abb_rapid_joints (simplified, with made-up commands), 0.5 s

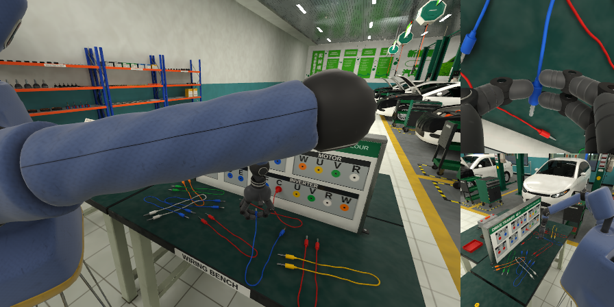R joints 106 32 -121 105 -56 3 17, 783 -121 70, 11 13 -99, -81 58 -2, 6, tips 0 -16 159, 15 11 160, -15 12 161. Torso joints 718. Base. Camera 257 -688 642, 53 78 -34, 83 -56 1
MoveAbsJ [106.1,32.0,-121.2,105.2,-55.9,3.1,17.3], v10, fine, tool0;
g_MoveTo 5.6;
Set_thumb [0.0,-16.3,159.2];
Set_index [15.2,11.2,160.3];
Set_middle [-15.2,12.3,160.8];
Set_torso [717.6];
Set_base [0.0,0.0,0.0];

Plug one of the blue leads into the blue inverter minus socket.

MoveAbsJ [106.8,21.9,-118.1,96.8,-63.7,4.6,37.0], v200, fine, tool0;
g_MoveTo 0.0;
Set_thumb [0.0,-6.8,153.7];
Set_index [15.2,3.8,156.2];
Set_middle [-15.2,3.8,156.3];
